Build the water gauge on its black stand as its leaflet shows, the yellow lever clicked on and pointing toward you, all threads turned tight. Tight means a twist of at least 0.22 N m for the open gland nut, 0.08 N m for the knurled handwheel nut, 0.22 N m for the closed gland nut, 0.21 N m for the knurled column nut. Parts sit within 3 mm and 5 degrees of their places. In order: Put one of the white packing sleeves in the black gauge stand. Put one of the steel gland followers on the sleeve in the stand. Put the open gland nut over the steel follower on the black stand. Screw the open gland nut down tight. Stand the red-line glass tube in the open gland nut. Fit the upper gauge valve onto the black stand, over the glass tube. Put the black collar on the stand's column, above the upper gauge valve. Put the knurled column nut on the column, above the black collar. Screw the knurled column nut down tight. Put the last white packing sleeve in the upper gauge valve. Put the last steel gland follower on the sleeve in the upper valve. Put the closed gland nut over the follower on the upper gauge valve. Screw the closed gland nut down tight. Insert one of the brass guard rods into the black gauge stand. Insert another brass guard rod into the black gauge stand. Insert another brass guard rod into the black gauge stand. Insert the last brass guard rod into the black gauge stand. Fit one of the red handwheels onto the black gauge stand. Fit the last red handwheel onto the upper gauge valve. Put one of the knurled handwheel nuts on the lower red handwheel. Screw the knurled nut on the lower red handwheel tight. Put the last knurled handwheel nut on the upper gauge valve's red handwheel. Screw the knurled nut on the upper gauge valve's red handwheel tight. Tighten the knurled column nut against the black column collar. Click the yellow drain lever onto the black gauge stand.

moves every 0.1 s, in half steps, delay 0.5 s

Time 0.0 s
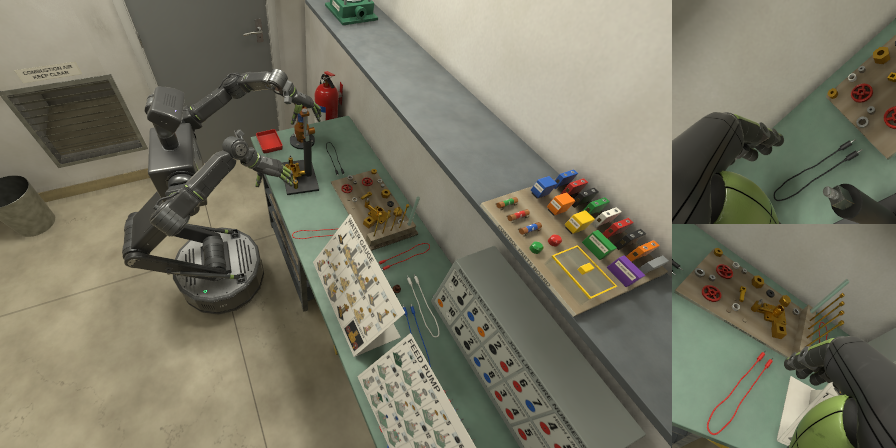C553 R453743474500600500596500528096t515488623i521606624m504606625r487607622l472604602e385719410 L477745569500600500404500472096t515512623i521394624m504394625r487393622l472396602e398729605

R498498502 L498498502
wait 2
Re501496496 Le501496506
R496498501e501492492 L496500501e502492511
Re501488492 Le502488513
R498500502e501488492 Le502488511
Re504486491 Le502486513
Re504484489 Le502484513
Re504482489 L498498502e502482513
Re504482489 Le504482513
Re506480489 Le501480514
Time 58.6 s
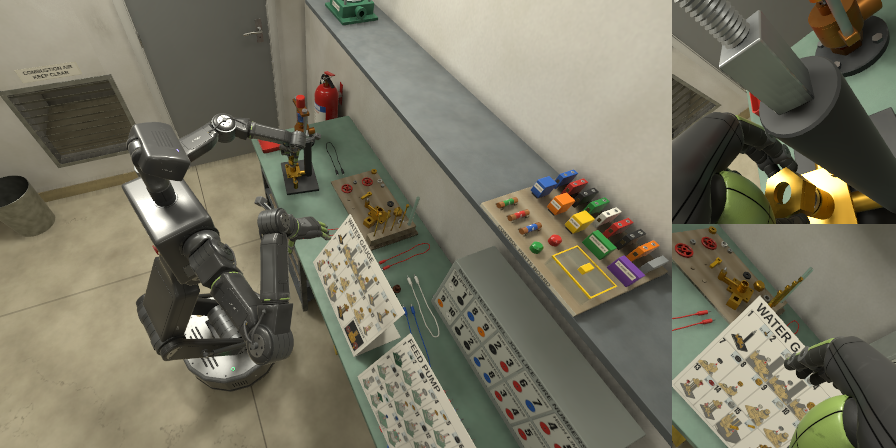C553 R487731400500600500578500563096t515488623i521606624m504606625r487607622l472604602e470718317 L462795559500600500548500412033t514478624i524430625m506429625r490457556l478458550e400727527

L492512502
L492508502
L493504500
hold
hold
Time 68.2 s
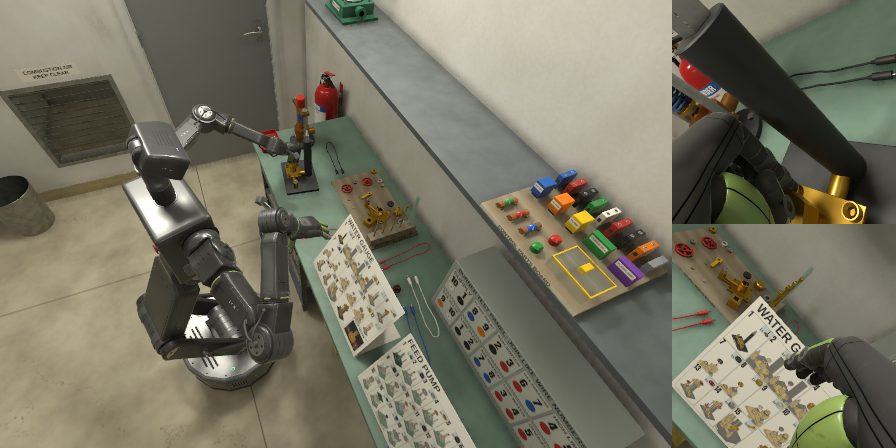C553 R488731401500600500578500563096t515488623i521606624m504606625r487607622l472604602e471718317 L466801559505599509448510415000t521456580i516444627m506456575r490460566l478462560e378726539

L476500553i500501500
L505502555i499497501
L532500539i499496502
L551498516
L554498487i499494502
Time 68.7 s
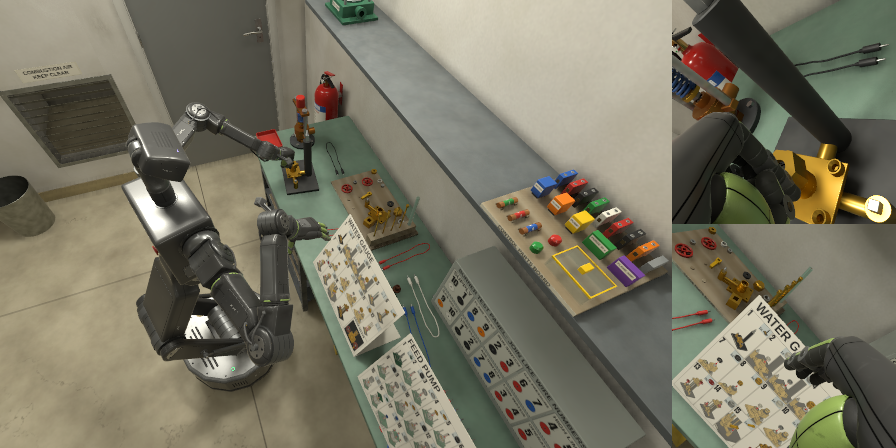C553 R487731400500600500578500563096t515488623i521606624m504606625r487607622l472604602e470717317 L455801556506599509448510415000t521456580i518456623m506456575r490460566l478462560e369725541

L544498461i499497501e543496485
L517498447
L489496446i500503499
L464498460i500503499
L446500485
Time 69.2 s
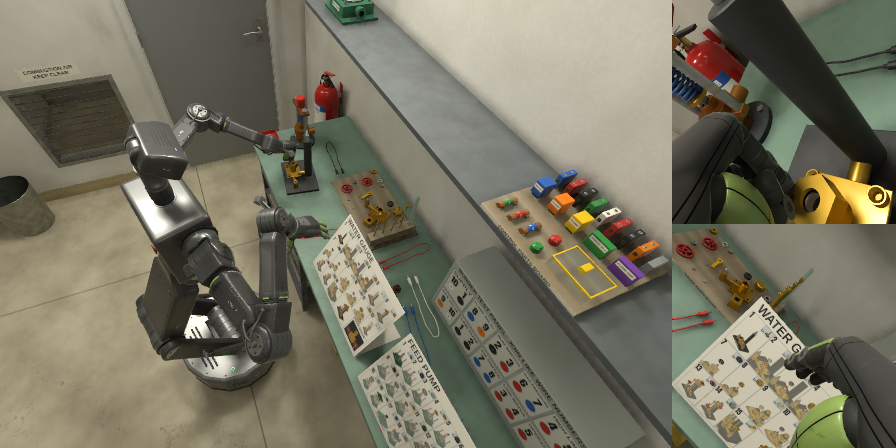C553 R487731401500600500578500563096t515488623i521606624m504606625r487607622l472604602e471718317 L462802565505600509449510415000t521456580i517450625m506456575r490460566l478462560e375726539

L442502513i500503499
L453500541i500502499
L477500554i500502500
L506500554
L530500538i499495502
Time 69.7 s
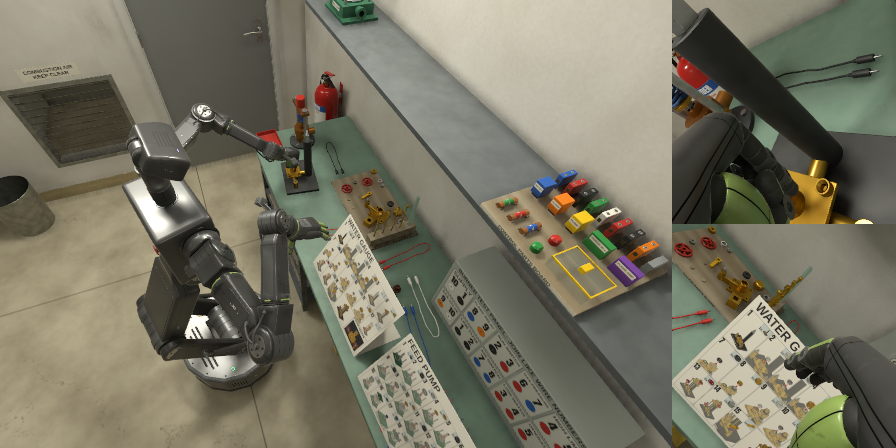C553 R487731400500600500578500563096t515488623i521606624m504606625r487607622l472604602e470718317 L461801553506599509447510416000t521456580i517452624m506456575r490460566l478462560e374724540

L550498518
L555498488i498493503
L545498460i499497501
L520498446i500502499
L491498444i500502499
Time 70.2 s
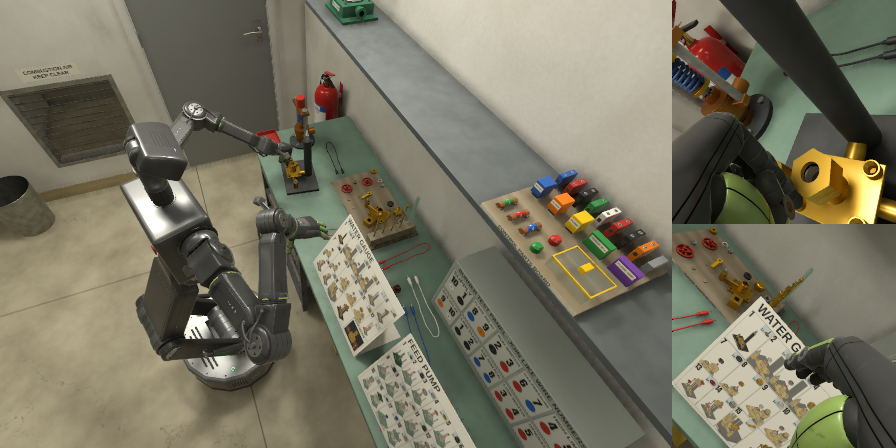C553 R487731401500600500578500563096t515488623i521606624m504606625r487607622l472604602e471717317 L456802565505600509449510415000t521456580i519460621m506456575r490460566l478462560e370725541

L464498460i500503499
L446498485i500501499
L445500512
L455502538
L478500550i499497501
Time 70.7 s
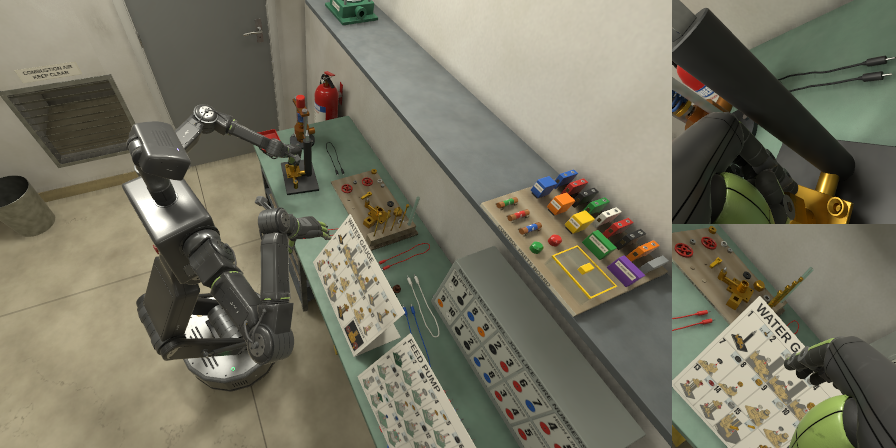C553 R488731400500600500578500563096t515488623i521606624m504606625r487607622l472604602e471718317 L465802556505599509448510415000t521456580i517451625m506456575r490460566l478462560e378726539

L507500552i499496501
L532498539
L550498518i499495502e548502488
L554498487i499494502e549502486
L545498460i499494502e542500486
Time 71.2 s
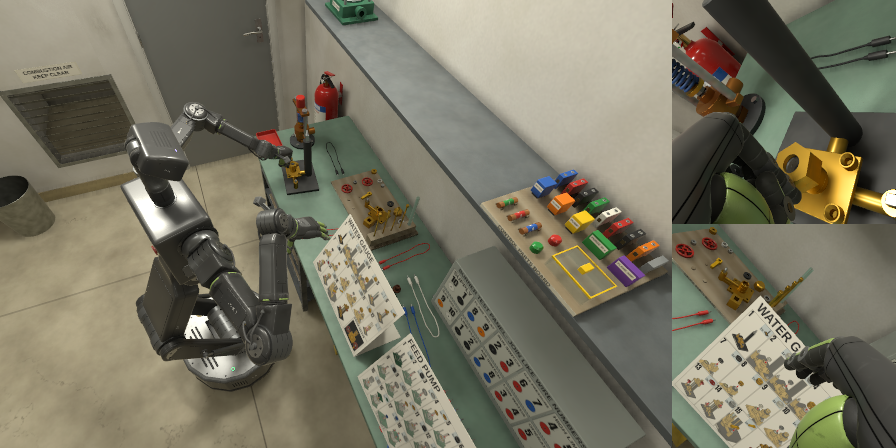C553 R487731400500600500578500563096t515488623i521606624m504606625r487607622l472604602e470717317 L454802559505599509448510415000t521457581i518458623m506456575r490460566l478462560e368725541

L520498446i499498500
L489496446
L474498455i500502499
L472498470i501506499
L477490483i501506499
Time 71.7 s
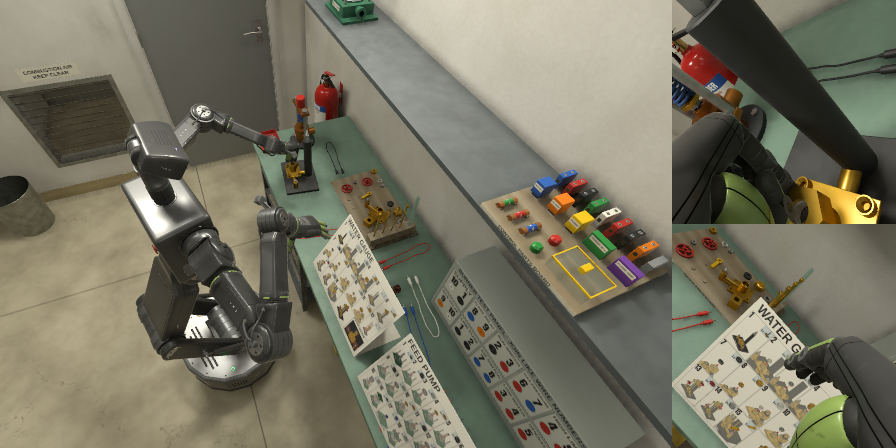C553 R487731401500600500578500563096t515488623i521606624m504606625r487607622l472604602e471718317 L465803562505600508448510415000t521456580i516447626m506456575r490460566l478462560e378726539

L484480495
L482470503i501505498
L473466504i500503499
L470470507
L470478507i500501500
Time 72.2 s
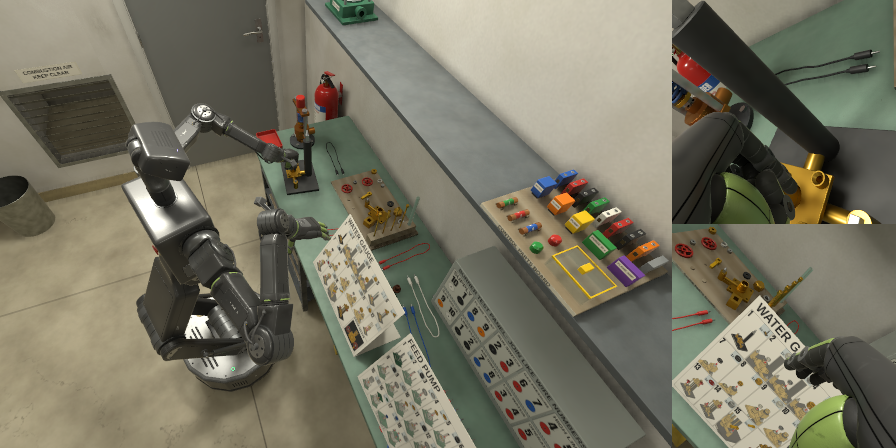C553 R487731400500600500578500563096t515488623i521606624m504606625r487607622l472604602e471718317 L461802551506599509448510415000t521456580i517447626m506456575r490460566l478462560e376724539

L478486505i500501500
L489494502
hold
Li500499500
hold
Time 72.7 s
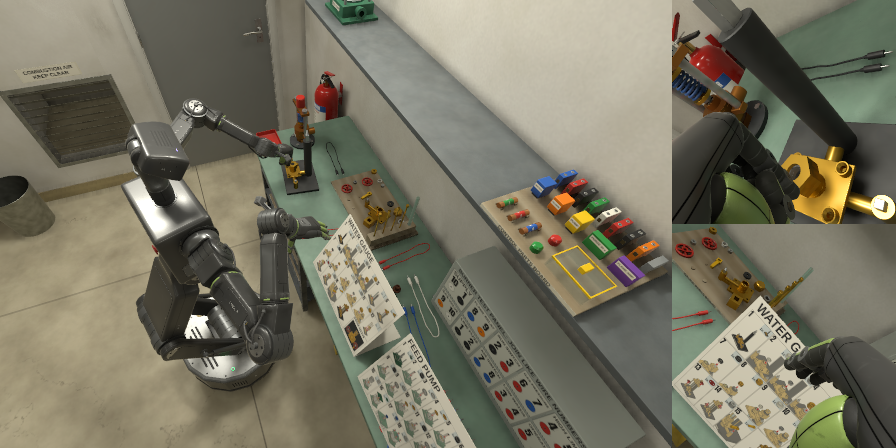C553 R487731400500600500578500563096t515488623i521606624m504606625r487607622l472604602e471718317 L455794553505599509448510415000t521456580i517452625m506456575r490460566l478462560e368720541

Lt500499502i499496501
Lt499500515i498481505m499500511
Lt497516537i499462505m498486534
Lt495545542i502451502m499463547l501499500
Lt495555527i507457497m499442538
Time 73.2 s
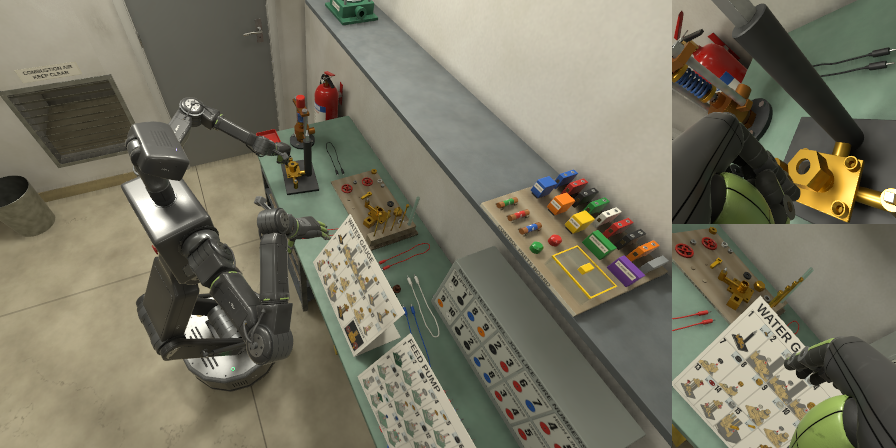C553 R487731400500600500578500563096t515488623i521606624m504606625r487607622l472604602e471718317 L454794553505599509448510415000t521456580i518454624m506456575r490460566l478462560e367720541

Lt497541508i506475496m500455518
Lt499520498i505487497m502471503
Lm502488499
hold
hold
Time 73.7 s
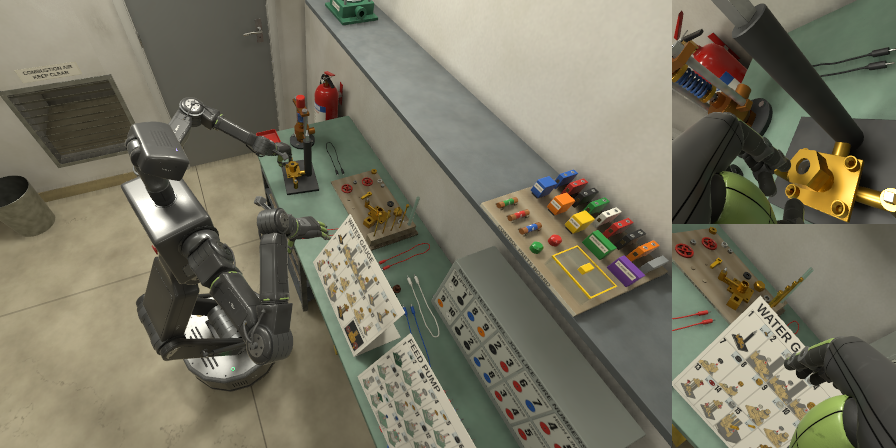C553 R487731400500600500578500563096t515488623i521606624m504606625r487607622l472604602e471718317 L454794553505599509448510415061t516492625i519407628m504424622r490460566l478461560e367720541

L502498504501494498500t500485501i500510500m500512500
L508500510501486498500t500484501i500511500
L515502514503478499500t500486501i500511500m500513500
L519502519503472499500t500489500i500510500m500512500
L520502520503470499500t500494500i500512500m500512500
